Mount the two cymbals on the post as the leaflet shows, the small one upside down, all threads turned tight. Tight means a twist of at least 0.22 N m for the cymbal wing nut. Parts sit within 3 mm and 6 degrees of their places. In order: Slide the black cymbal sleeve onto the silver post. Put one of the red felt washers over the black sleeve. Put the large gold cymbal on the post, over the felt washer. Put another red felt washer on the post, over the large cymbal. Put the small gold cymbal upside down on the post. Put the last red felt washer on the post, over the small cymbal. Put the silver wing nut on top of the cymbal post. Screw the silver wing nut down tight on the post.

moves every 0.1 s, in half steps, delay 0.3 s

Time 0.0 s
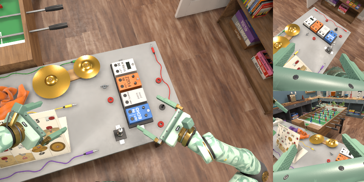C569 R522682301422525557554483582110e623710255 L444685297547570553572504431110e369695247

hold
B502496499
B506486495
R504500500 B512473490
B517462485
L510498502 B521453482
B523447480
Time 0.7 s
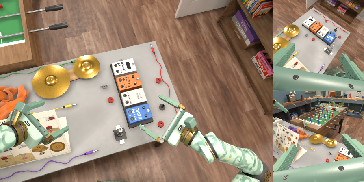C569 R532682303423525559556483581110e630710255 L453685301548570552571504429110e376695251

B523446480
B522449481
B519455483
B515464486
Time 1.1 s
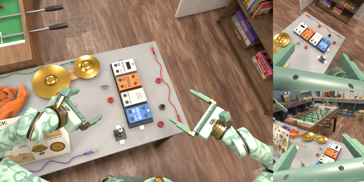C569 R563682310426525563561483578110e656710256 L484685312551571549566504425110e402695266

B510476491
B505490496
L492500497
hold
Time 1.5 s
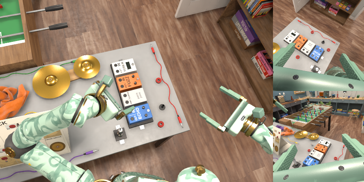C569 R581682313429525565563483575110e674710255 L503685317552571547564504423110e422695276

hold
hold
hold
hold
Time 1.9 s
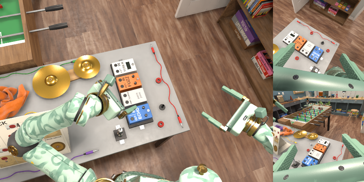C569 R581682313429525566564483575110e675710255 L502685317553570547564504423110e422695276

hold
hold
hold
R493528514495500498460
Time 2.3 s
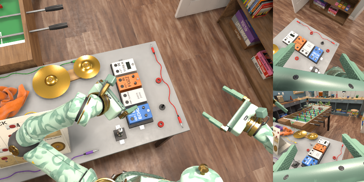C569 R581682313429525566564483575110e675710255 L502685317553570547564504423110e422695277

R486558531489502496460
R481584544486504493460
R481604549485504492470
R482612546485502492500
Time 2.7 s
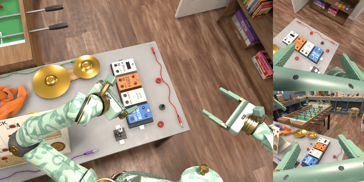C569 R579688316429528565564485576070e673712257 L502685317553570547564504423110e422695277

R481614540486502493500
R483618535487504495500
R486620531488504494500
R486618527490504494500
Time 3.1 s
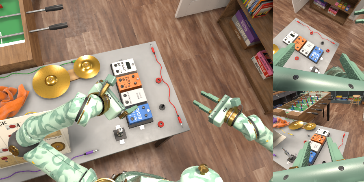C569 R574715327433540562565491576040e669721260 L502685317553570547564504423110e422695277

R482618524491502495500
R480618523491502495500
R480618523491502495500
R477618522491502495500e465544501
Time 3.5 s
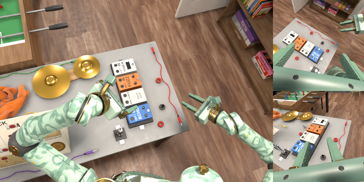C569 R571741334436548560566494575040e663733260 L502685317553570547564504423110e422695277

R476618520492504497500e461542503
R476618520492504497500
R476614520492502497500
R481594516492502497500
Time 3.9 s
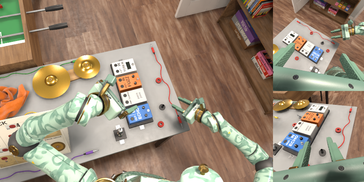C569 R566764338438552558567497574040e655743260 L502685317553570547564504423110e422695277

R485570511494502496500
R492538506
R499510503
hold
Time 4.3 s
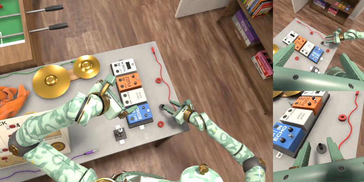C569 R562786342440557556568500574040e647750261 L502685317553570547564504423110e422695277

hold
hold
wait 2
R500496500
hold
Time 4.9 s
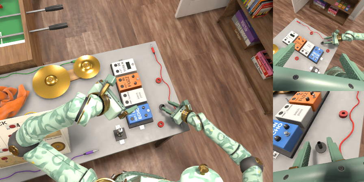C569 R562787342440557556568500573040e646751261 L502685317553570547564504423110e422695277

hold
hold
R495510503
R489524505
R486534509
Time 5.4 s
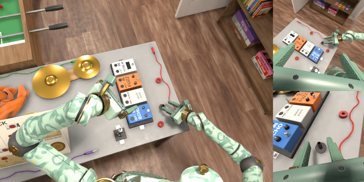C569 R562787343440557556568500573040e646751261 L502685317553570547564504423110e422695277

R485538511
R486532509
R492524506
R497512504
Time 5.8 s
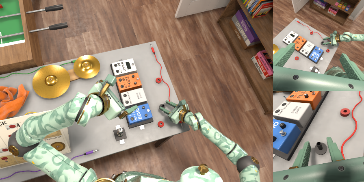C569 R559793345440557556568500573040e641753262 L502685317553570547564504423110e422695277

hold
hold
R500498500500500500460
hold
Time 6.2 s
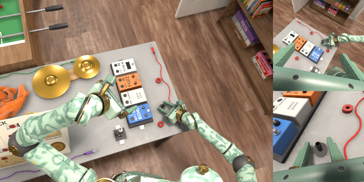C569 R558797346440557556568500573040e639754262 L502685317553570547564504423110e422695277

hold
hold
R499494498
R499466498
R495434494501498502500
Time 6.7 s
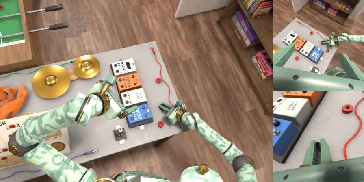C569 R558797346440558556568500573011e639754262 L502685317553570547564504423110e422695277

R474414473498488501500
R451406448500478500500
R433410428500472500500e510466526
R423422417500470500500e498470529
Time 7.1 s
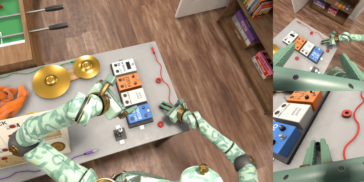C569 R555784343438557554565500576011e642751264 L502685317553570547564504423110e422695277

R417438409498470501500e484480527
R413450404498470501500e471488527
R407454402500470500500
R407454402500470500500
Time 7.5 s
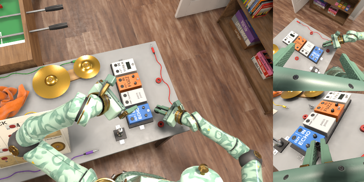C569 R540768326428557540548500587011e642745270 L502685317553570547564504423110e422695277

R409450406500470500500
R412448411500468500500
R425454425500472500500
R444464442500478500500
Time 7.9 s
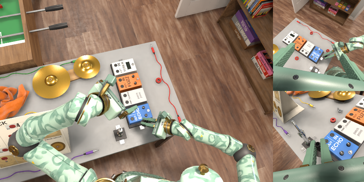C569 R522759308422557525531500595011e631742277 L502685317553570547564504423110e422695277

R469478468498488501500
hold
hold
hold
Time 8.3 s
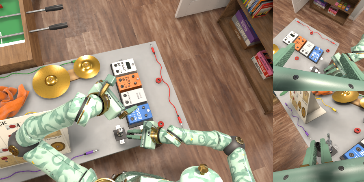C569 R507750293419558510512500599011e621738282 L502685317553570547564504423110e422695277

hold
hold
R494500507
R486502518
R478504528
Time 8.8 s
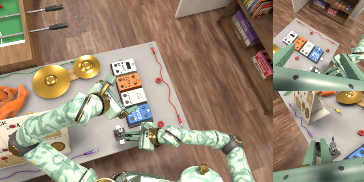C569 R507750293419557510512500599011e621739282 L502685317553570547564504423110e422695277

R474504534
R473504537503500501500
R476506533
R481510525
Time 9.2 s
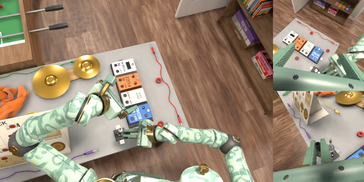C569 R503750298419557510512500599011e616738283 L502685317553570547564504423110e422695277

R487514515500500500500
hold
R500502500
hold
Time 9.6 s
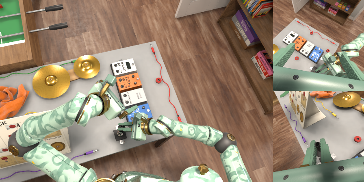C569 R498752304419557510512500599011e612737284 L502685317553570547564504423110e422695277

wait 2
R500502500
R500504500
R500508500
R500512500
R500510500
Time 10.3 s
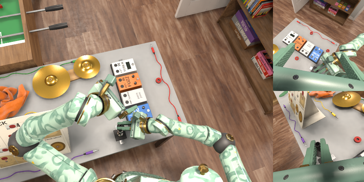C569 R498753305418557510512500599011e612738284 L502685317553570547564504423110e422695277

R500508500
R499508498
R499510498
R500510500
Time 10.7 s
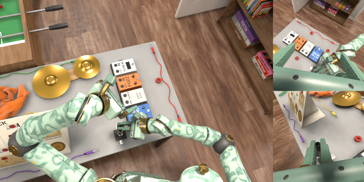C569 R498756305419557510512500599011e612739283 L502685317553570547564504423110e422695277

R500510500
R500514500
R500500500500500500500
R500500500499500498500
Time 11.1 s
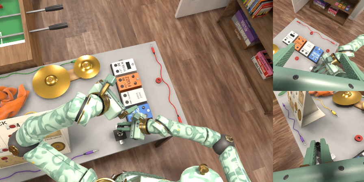C569 R498757305418557510512499599011e612740282 L502685317553570547564504423110e422695277

hold
hold
hold
hold
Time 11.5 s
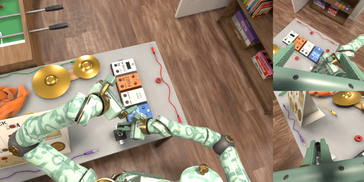C569 R498757305418557510512500599011e612740283 L502685318553570547564504423110e422695277

hold
R499498498
R499496498
hold
R502500499
R501504497
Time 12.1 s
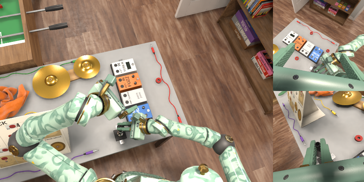C569 R498757305418557510512499599011e612740283 L502685317553570547564504423110e422695277

R499508498
R500510500
R500510500
R500510500
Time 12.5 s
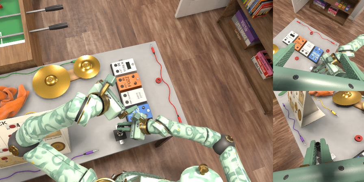C569 R498758305418557510512499599011e612740282 L502685317553570547564504423110e422695277

R499510498
R499510498
R499510498
R499510498
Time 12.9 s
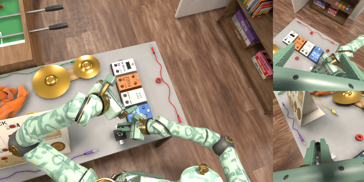C569 R498760305418557510512499599011e612741282 L502685317553570547564504423110e422695277

R499510498
R499512498
R499512498
R499510498
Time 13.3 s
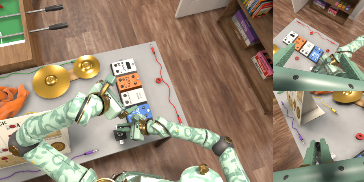C569 R498762305418557510512499599011e612742281 L502685317553570547564504423110e422695277

R499508498
R499510498
R499510498
R499510498
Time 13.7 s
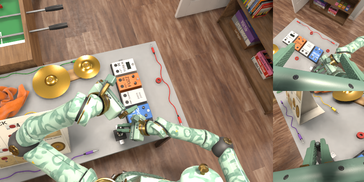C569 R498765305418557510512499599011e612743280 L502685317553570547564504423110e422695277

R499510498
hold
R499506498499500498500
R499500498
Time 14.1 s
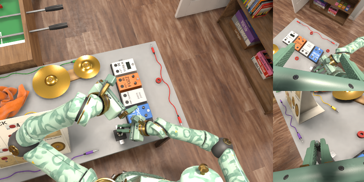C569 R498767305418556510512499599011e612744279 L502685317553570547564504423110e422695277

hold
R499500498500500500500
hold
hold
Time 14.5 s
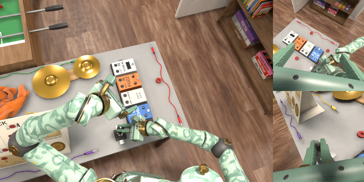C569 R498767305418557510512500599011e612744280 L502685317553570547564504423110e422695277

hold
R499500498500500500539 L499498498500500500460
L499498498500500500460
L500500500500500500460
L502500499500500500476
hold
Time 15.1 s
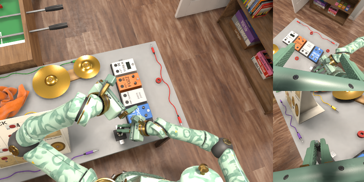C569 R498767305418557510512500599034e612744280 L502685317553570547564504423090e422695277

hold
R513484498 L502490514497502499500
R533462495 L507474543495506498500
R558446492500498504500 L514460573491510495500
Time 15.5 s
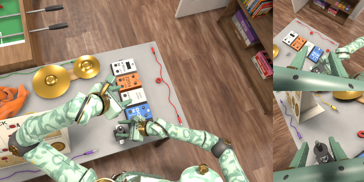C569 R498767305418557510512500599050e612744280 L502685317553570547564504423051e422695277

R579438485500496518500 L519452597490514494500
R590450475500494533500 L520456612495514489500
R593472467502490550500 L519470619499510485500
R588488465500494557500 L515494621508504479500
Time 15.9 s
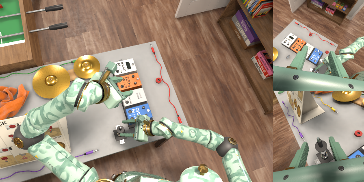C569 R507758303417554510511500599050e625742279 L504679329558571540559498419051e430692288

R577496470500502555500 L512524620515498471500
R567504477494518554500 L507554609526492466500
R564512481485538552500 L503580591533486462500
R569522487480556542500 L498596567537480461500
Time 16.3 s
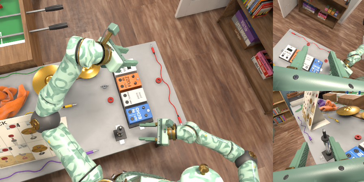C569 R527752297403522507507502600050e645754258 L508675355569563536552492415051e440695297

R581530499481568525500 L494604547538476460500e484644443
R580526506484564512500e547482421 L489602532535476466500e494634436
R570518509491550504500e555462476 L485598520527478474500
R565520511491542495500e545466492 L485596511519480480500
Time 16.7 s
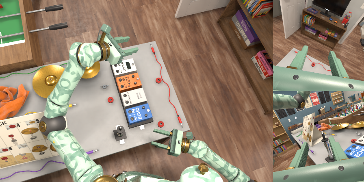C569 R545757294410492543541520589050e650764225 L508696374577527558561497421051e437722290

R571528520489542485500 L480604500514480487500
R582542528484544475500 L476614491509478491500
R575554537478540466500 L474622482500478496500
R560564543470530461500 L472624473492480502500
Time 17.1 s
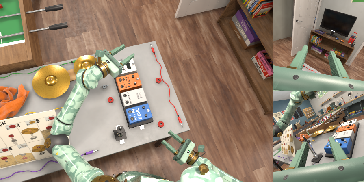C569 R560762297430499572569524568050e661756222 L505718377569506572572499431051e438743277

R546570547466522456500 L469622466486482509500
R537572546465516454500 L467622458479484512500
R528566540466510461500 L464620451474486515500
R520554533469508468500 L463618445469486519500
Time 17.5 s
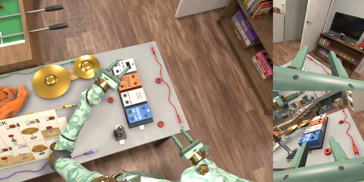C569 R574775306453531583588513545050e665751231 L499746372557509581582498443051e439754262

R511530519482504480500 L462616438465486523500
R504510505 L462614434463488524500
L466596437464490522500
L472574449469492519500
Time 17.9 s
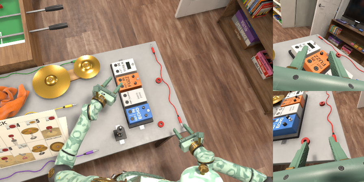C569 R578786313468556576592500539050e662750242 L492769362547531583587497451051e440759247

L484542470481496511500
hold
L499500498
hold
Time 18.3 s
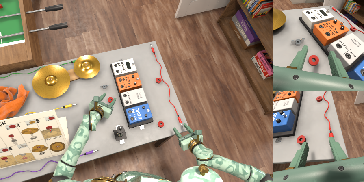C569 R578786313468557576592500539050e662749242 L485788349535557575591500458051e438759241

L501500502
L503512505
L505526511
L508540516
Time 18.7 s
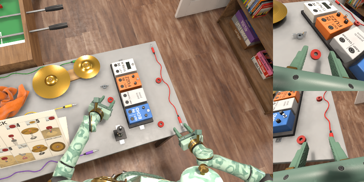C569 R578786313468557576592500539050e662749242 L484788349535557574591500458051e438759241

L509546520
L508540516
L506530513
L503516507
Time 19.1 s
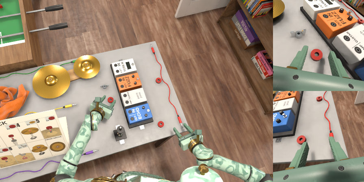C569 R578786313468557576592500539050e662749242 L486798353535557574591500458051e442762243

L501504502
hold
hold
hold
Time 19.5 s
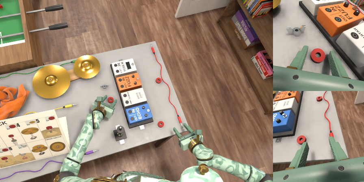C569 R578786313468557576592500539050e662749242 L487801354535557574591500458051e444763245

hold
L500500500500500500460
L500500500500500500460
L502498499500500500467
hold
L499484498
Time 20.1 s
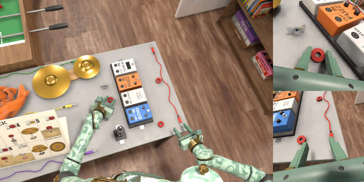C569 R578786313468557576592500539050e662749242 L487801354535557574591500458033e444763245

L499454498
L503424488500508500500
L508402465500524500500
L511396439500536500500
